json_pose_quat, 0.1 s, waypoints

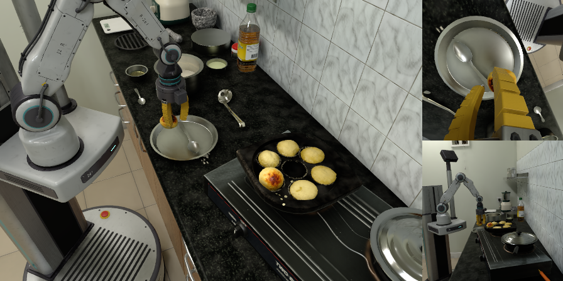R 296 275 77, 0 0 -100, -89 -46 -1, 35. Camera 707 -460 758, -26 68 -68, 93 36 1
{"arm": {"position": [0.296, 0.275, 0.077], "rotation": [0.002, -0.854, 0.519, -0.001], "gripper": 0.035}}

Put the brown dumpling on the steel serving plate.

{"arm": {"position": [0.293, 0.276, 0.074], "rotation": [0.002, -0.856, 0.517, 0.000], "gripper": 0.032}}
